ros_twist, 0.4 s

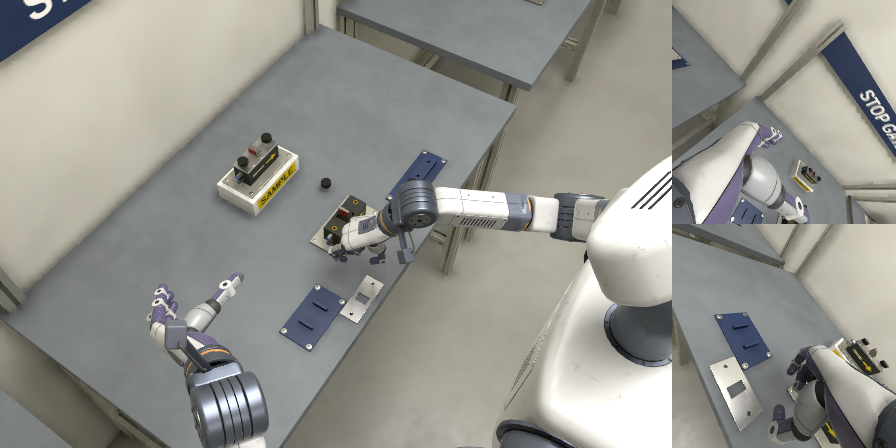R 508 -175 64, 0 1 -100, 87 49 1, 29, tips 16 16 107, 16 77 108, 6 43 74, -10 40 66, -21 40 59. L 554 181 443, 40 -88 -25, -79 -47 39, 96, tips 15 12 123, 21 -106 124, 4 -106 125, -13 -107 122, -28 -104 102. Camera 168 422 1175, 32 -48 -82, -84 -55 0

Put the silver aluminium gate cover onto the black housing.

right_twist: {linear: {x: -0.073, y: 0.075, z: -0.060}, angular: {x: -0.02, y: 0.01, z: -0.99}}
right_gripper: {position: 0.029}
right_thumb: {thumb_x: 0.000, thumb_y: 0.000, thumb_z: 0.000}
right_index: {index_x: 0.000, index_y: 0.000, index_z: 0.000}
right_middle: {middle_x: 0.000, middle_y: 0.000, middle_z: 0.003}
right_ring: {ring_x: 0.000, ring_y: 0.000, ring_z: 0.000}
right_little: {little_x: 0.000, little_y: 0.000, little_z: 0.000}
left_twist: {linear: {x: 0.000, y: 0.000, z: 0.000}, angular: {x: 0.00, y: 0.00, z: 0.00}}
left_gripper: {position: 0.096}
left_thumb: {thumb_x: 0.000, thumb_y: 0.000, thumb_z: 0.000}
left_index: {index_x: 0.000, index_y: 0.000, index_z: 0.000}
left_middle: {middle_x: 0.000, middle_y: 0.000, middle_z: 0.000}
left_ring: {ring_x: 0.000, ring_y: 0.000, ring_z: 0.000}
left_little: {little_x: 0.000, little_y: 0.000, little_z: 0.000}
